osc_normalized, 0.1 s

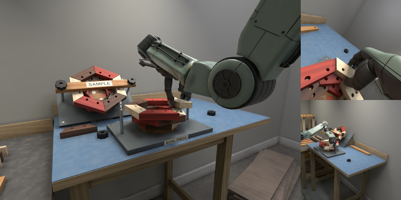R 565 252 122, 9 -9 -99, 62 -77 13, 38, tips 20 28 149, 31 85 150, 9 85 149, -13 52 67. Base. Camera -153 251 281, 96 17 -22, 17 -99 -1

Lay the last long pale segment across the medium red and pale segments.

[-0.003, 0.003, -0.022, 0.000, 0.000, 0.000, 0.58, 0.000, 0.000, 0.000, 0.000, 0.000, 0.000, 0.000, 0.000, 0.000, 0.000, 0.000, 0.000, 0.000, 0.000, 0.000]
